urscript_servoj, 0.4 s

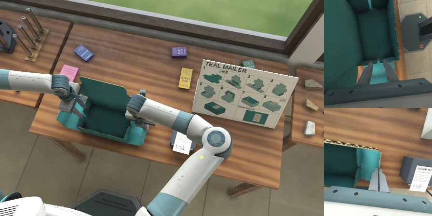R joints 92 31 -105 109 86 -80 79, 555 -138 89, 0 -6 -100, -1 -100 6, 2. L joints 103 38 -120 111 95 -61 -22, 556 182 89, -1 -9 -100, -100 1 1, 39. Torso joints 686. Base. Camera 175 -322 1368, 36 10 -93, 25 -97 0
servoj([1.6085, 0.5463, -1.8254, 1.9072, 1.5077, -1.3999, 1.3708]) # right
rq_move(251) # right
servoj([1.7993, 0.6644, -2.1029, 1.9363, 1.6508, -1.0648, -0.3795]) # left
rq_move(177) # left
set_torso([0.686])
set_base([0.000, 0.000, 0.0000])

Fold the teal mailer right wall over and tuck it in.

servoj([1.6101, 0.5440, -1.8263, 1.9065, 1.5073, -1.4042, 1.3728]) # right
rq_move(83) # right
servoj([1.7843, 0.6593, -2.1099, 1.9257, 1.6452, -1.0590, -0.3830]) # left
rq_move(173) # left
set_base([0.000, 0.000, -0.0001])
